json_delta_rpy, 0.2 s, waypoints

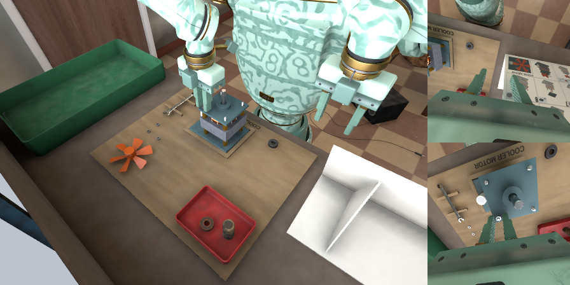R 433 -33 951, 0 0 -100, 6 100 0, 18. L 352 260 1011, 0 0 -100, -1 100 0, 52. Base. Camera 777 320 1375, -47 -44 -76, -66 75 -3

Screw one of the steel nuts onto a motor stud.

{"right": {"position": {"x": -0.3, "y": -0.4, "z": 0.4}, "rotation": {"roll": 0.0, "pitch": 0.0, "yaw": 4.5}}}
